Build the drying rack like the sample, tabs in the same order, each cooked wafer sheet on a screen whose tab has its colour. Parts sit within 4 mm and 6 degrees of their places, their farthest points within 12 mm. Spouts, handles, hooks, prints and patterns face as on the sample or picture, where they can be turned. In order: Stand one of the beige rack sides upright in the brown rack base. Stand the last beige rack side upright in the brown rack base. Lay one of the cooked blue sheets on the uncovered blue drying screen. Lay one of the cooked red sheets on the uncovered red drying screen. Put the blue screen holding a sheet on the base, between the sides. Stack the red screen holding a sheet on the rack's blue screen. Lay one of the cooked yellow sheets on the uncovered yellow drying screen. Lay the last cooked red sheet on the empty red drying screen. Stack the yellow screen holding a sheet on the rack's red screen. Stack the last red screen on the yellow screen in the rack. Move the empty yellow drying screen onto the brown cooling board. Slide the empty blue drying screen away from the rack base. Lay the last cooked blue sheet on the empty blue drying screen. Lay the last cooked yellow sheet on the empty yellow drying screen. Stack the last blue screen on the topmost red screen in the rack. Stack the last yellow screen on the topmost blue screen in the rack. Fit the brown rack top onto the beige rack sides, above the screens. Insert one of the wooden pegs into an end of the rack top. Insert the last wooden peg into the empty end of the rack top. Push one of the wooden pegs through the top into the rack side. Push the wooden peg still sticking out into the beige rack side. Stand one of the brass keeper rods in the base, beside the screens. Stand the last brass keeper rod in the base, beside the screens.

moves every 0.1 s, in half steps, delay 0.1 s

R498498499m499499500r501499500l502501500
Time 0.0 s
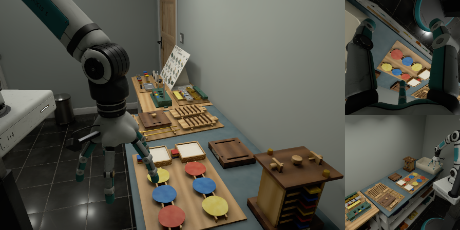C526 R464590365500600500504500600158t500410647i585472647m553573647r447573647l415472647e390464394

Rm495494502r505494502l507503502
Rm486480506r514480506l523508506
Rm486480505r514480505l523507505
Rm486480504r514480504l523507504
Rm486480501r514480501l523507501
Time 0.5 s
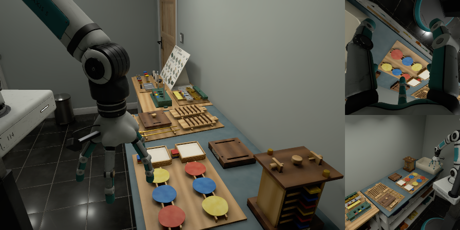C526 R464590365500600500504500600139t500410647i585472647m542558651r458558651l432478651e390464394

Rm488483499r514480499l520506499
Rm491487498r514481497l515505498
Rm493491497r514481495l511504497
Rm495493497r514482494l508503497
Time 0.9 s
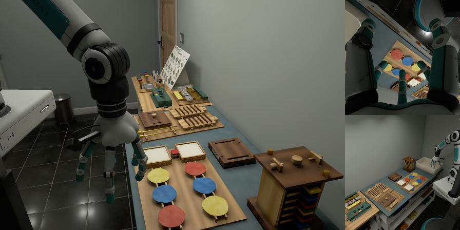C526 R464590365500600500504500600107t500410647i585472647m528539652r472537652l454485652e390464394

Rm495494496r513482492l507502496
Rt500499500m496496497r513483490l506502497
Rr512484489l503501498
Rt500499500m499499499r511485487
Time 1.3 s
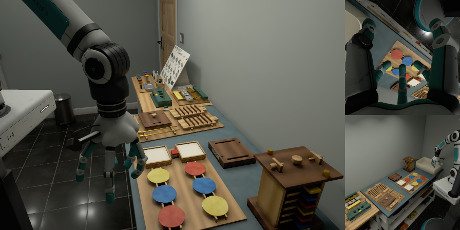C526 R464590365500600500504500600079t500410647i585472647m521529647r491513643l466489647e390464394

Rt500499500r510486486
R496498499r509487485
R494498498r508488484
Rr508489483
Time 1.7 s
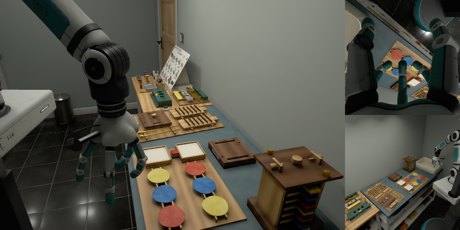C526 R464590365500600500504500600072t500408646i585472647m520528646r503496627l467489647e390464394

Rr506493487
Rr503496492
hold
B500501500
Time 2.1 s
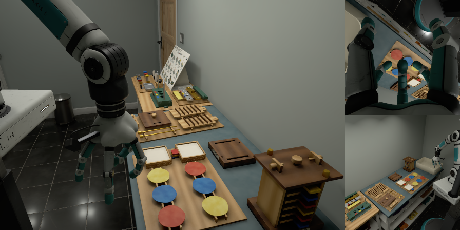C526 R464590365500600500504500600081t500408646i585472647m520528646r511485610l467489647e390464394

B503508500
R497498501 B507519500
B512532500
B517544500
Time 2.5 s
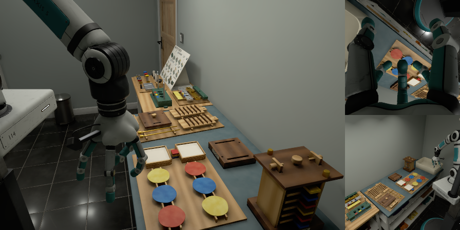C526 R465590367500600500504500600081t500408646i585472647m520528646r511485609l467489647e391464398

B520552500
B522557500
B522558500
B521556500
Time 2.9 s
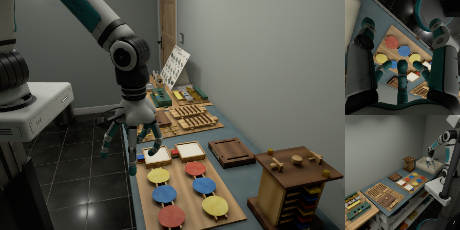C526 R474590390500600500504500600081t500408646i585472647m520528646r511485609l467489647e400464419

B519551500
B516543500
B513533500
B508521500
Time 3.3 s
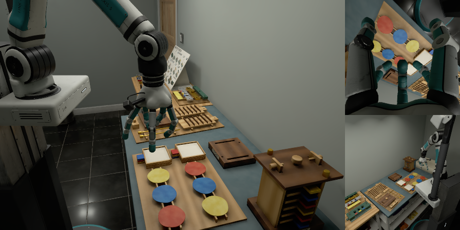C526 R484590412500600500504500600081t500408646i585472647m520528646r511485609l467489647e409464441

B503509500
hold
hold
hold
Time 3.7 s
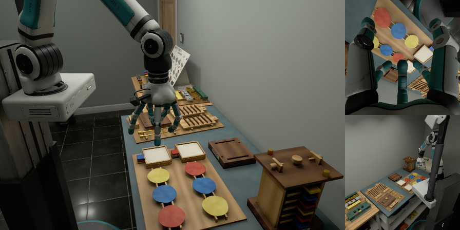C526 R486590417500600500504500600081t500408646i585472647m520528646r511485609l467489647e411464446

hold
hold
hold
hold
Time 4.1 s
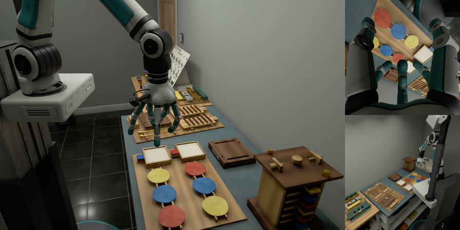C526 R486590417500600500504500600081t500408646i585472647m520528646r511485609l467489647e412464446

hold
R495502513499514497500
R491506529499528497500
R488510547499544497500
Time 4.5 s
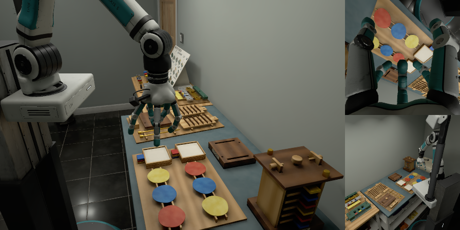C526 R486590418500600500508500600081t500408646i585472647m520528646r511485609l467489647e411464447

R486512559498560495500
R491516563498568493500
R497516563499572491500
R511518560502574490500
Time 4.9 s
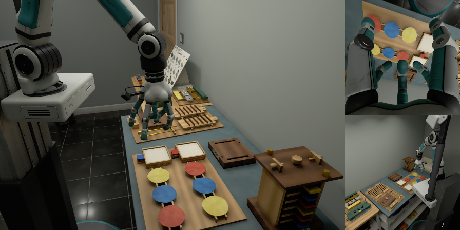C526 R484593428503600498541501591081t500408646i585472647m520528646r511485609l467489647e409462451

R523520558504574491500
R539522556504572491500
R552522554506572490500
R563524559507572488500
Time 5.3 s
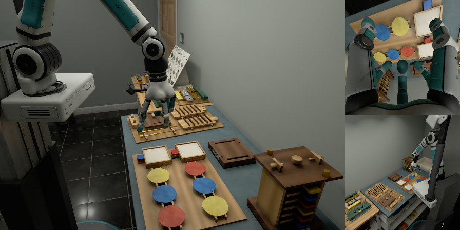C526 R489598442508600495586496551081t500408646i586472647m520528646r511485609l467489647e412463454

R569526561509572488500
R567528566511570489500
R563532569511570489500
R559532574513570488500
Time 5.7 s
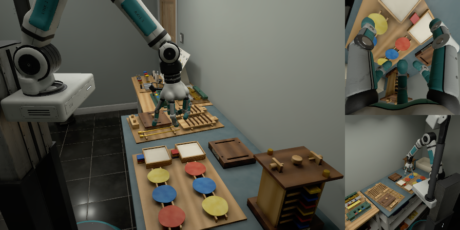C526 R501603454513599495599488507081t500408646i586472647m520528646r511485609l467489647e424469458

R555534579516570487500
R552536582516570487500
R548538587517570489500
R542540591519570490500
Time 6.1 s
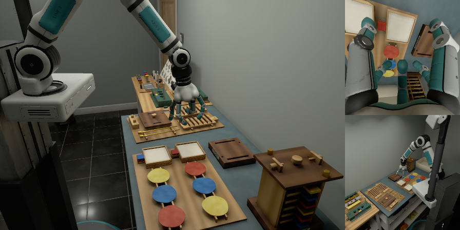C526 R516612474519598496584482450081t500408646i586472647m520528646r511485609l467489647e435476466

R539542594521570491500
R537542598523570490500
R540544603525568490500
R547542606524564492500
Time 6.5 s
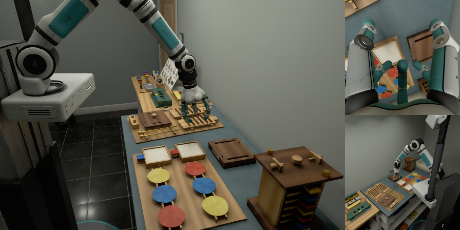C526 R524620492523597498552486416081t500408646i586472647m520528646r511485609l467489647e443485476

R555540607524562494500
R565536604521556495500
R571532600519548495500
R572528596519544496500
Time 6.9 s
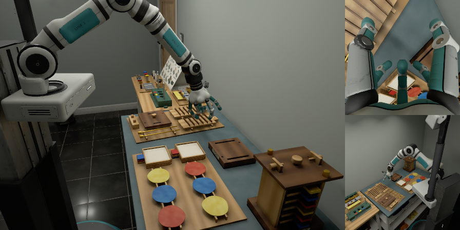C526 R535630516528596502507500400081t500408646i586472647m520528646r511485609l467489647e451500487

R567526592519542496500
R557524591519540496500
R545522588519538496500
R533522581518536498500
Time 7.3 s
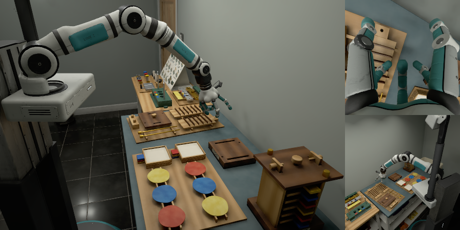C526 R550636537530595505475513404081t500408646i586472647m520528646r511485609l467489647e457520497

R523520575518532498500
R514514557513526499500
R505508536511516500500
R501502515506508500500
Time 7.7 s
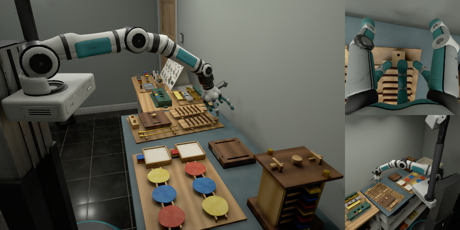C526 R557642556532594508450525417081t500408646i586472647m520528646r511485609l467489647e457538503

hold
hold
hold
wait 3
R497496497
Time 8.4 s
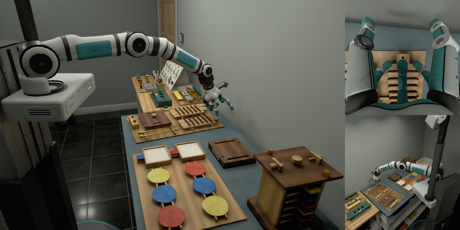C526 R558642558533594510447527420081t500408646i586472647m520528646r511485609l467489647e457541504

hold
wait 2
R498512495
R496528494502500501500
R496538494504500501500
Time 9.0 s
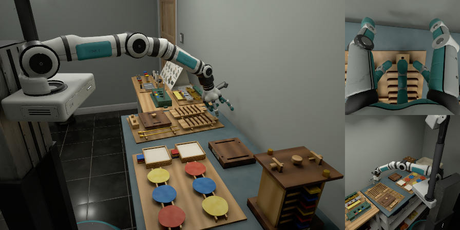C526 R557645558532594510447527420081t500408646i586472647m520528646r511485609l467489647e457542504

R498534495
R498530495
R497520497
R497510497
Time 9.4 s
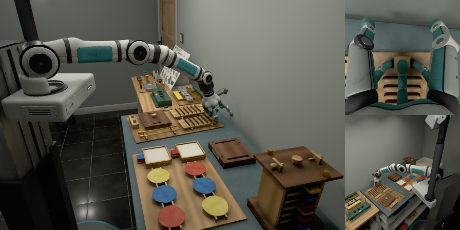C526 R558652558532594511447527420081t500408646i586472647m520528646r511485609l467489647e458549503

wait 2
Rm500501501
hold
R498496499m501501501
hold
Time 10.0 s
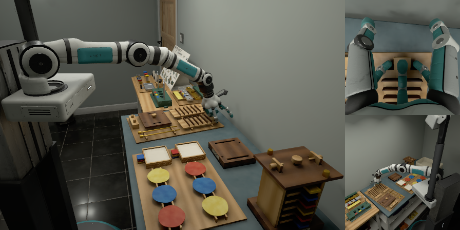C526 R558653557532594511447527420081t500408646i586472647m521528647r511485609l467489647e458550503

hold
Rm500499500
Rm499499499
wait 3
Rm494492502l509503502
Rm494492501l510503501
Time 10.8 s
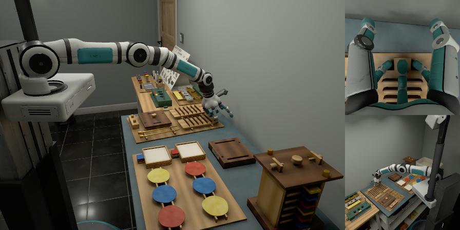C526 R558653558532594511447528420081t500408646i586472647m520528646r511485609l467489647e458551503

Rm491488497l515505497
Rm489485493l518506493
Rm487483490l520507490
Rm487485491l518508491
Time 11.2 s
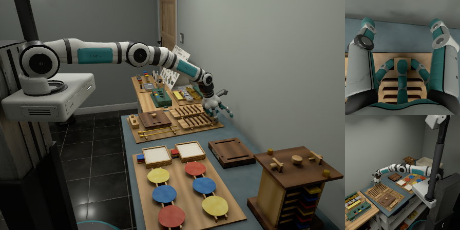C526 R558653558532594511447528420076t500408646i586472647m517521648r511485609l475490648e458551503

Rm486487491
Rl516511491
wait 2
R495480496499500502500
R491460496498500506500
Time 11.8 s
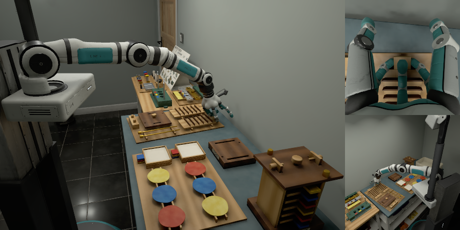C526 R558653558532594511447527420075t500408646i586472647m517519647r511485609l476489648e458551503

R487442495497500507500
R483436494496500509500
R478426491496500511500
R472422489497500514500
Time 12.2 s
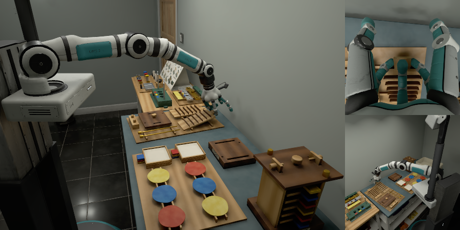C526 R556643557527596509445523420075t500408646i586472647m517519647r511485609l476489648e458542503

R470416489496500516500
R466412487494500515500
R463410486494500517500
R456412485495500519500
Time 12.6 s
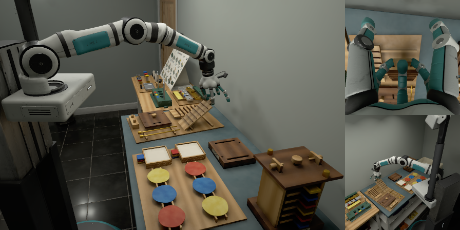C526 R549624555516599506443514419075t500408646i586472647m517519647r511485609l476490648e456528502

R455416483494500521500
R457420483492500521500
R461430485493500519500
R464440488496500516500
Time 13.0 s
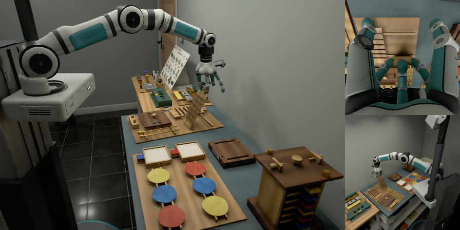C526 R541609552504600501442503418075t500408646i586472647m517519647r511485609l476490648e454517501

R470452489497500514500
R476462489496500509500
R486478492498500506500
hold
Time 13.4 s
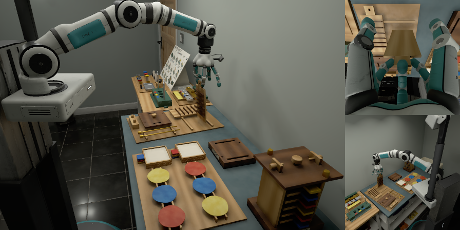C526 R534598550494600498442495418075t500408646i586472647m518518647r511485609l476490648e452513500

R496496499499500502500
hold
hold
Rr498503510
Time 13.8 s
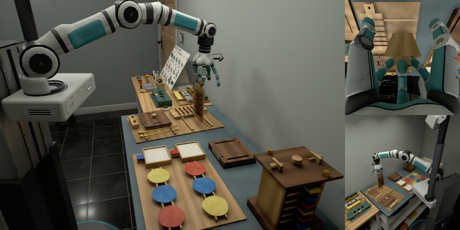C526 R534597550493600498442494418075t500408646i586472647m518518647r511485609l476490648e452513500

Rr496505512
Rr496505512
Rr497505510
Rr498504508
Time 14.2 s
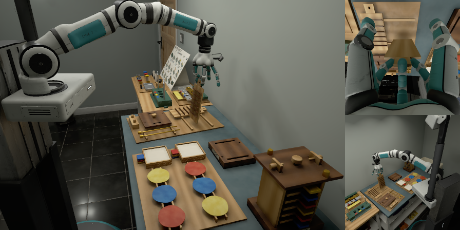C526 R534597550493600498442494418071t500408646i586472647m518518647r508489621l476490648e452513500

Rr498503508
Rr497503507
hold
hold
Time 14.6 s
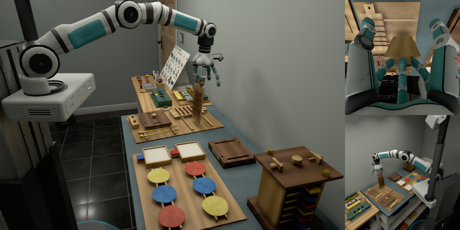C526 R534597550493600498442494418068t500408646i586472647m518518647r505493630l476490648e452513500

R500478496500496500500r497503505
R502460490500490500500r496505507
R508462479503474499500r496506508
R513476471504458500500r494508509
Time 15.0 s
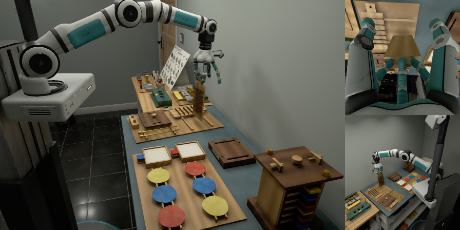C526 R535593549493600498447494415068t500408646i586472647m517519648r505493632l476490648e452512499

R519488462506444502500r493510510
R522492459506436502500r493510509l517508491
R524494455504434500500
R522492455505432498500
